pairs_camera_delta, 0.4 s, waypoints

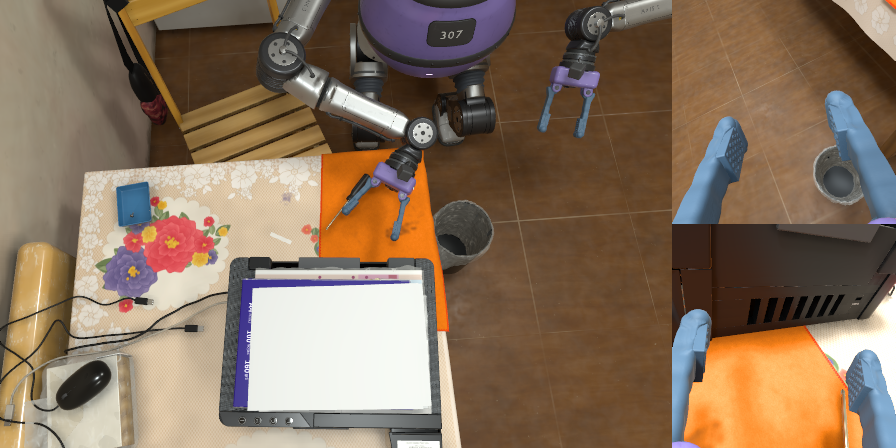R 73 -3 1112, -48 88 0, -87 -47 17, 100. L 482 -206 1135, -15 95 27, -98 -17 8, 60. Camera 1142, -2 -32 -95

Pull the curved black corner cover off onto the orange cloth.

R: position x=+73 y=+37 z=+6 rotation rx=-3.6 ry=-1.6 rz=+1.1 | L: position x=+0 y=+0 z=+0
